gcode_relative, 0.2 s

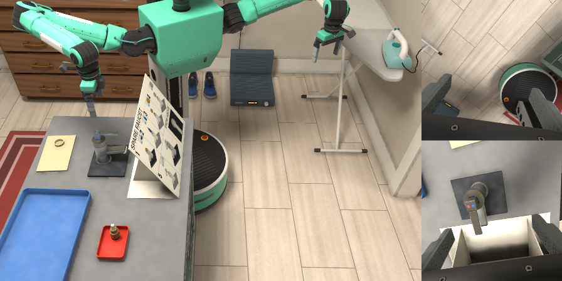R 349 -483 267, 0 -1 -100, -87 50 -1, 110. L 510 469 266, 0 0 -100, 0 -100 0, 110. Base. Camera 1519 -688 1187, -61 36 -70, 50 87 1

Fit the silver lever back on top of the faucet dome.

T1 G91 G1 X-20.0 Y18.1 Z7.1
T2 G91 G1 X-0.3 Y0.2 Z0.1
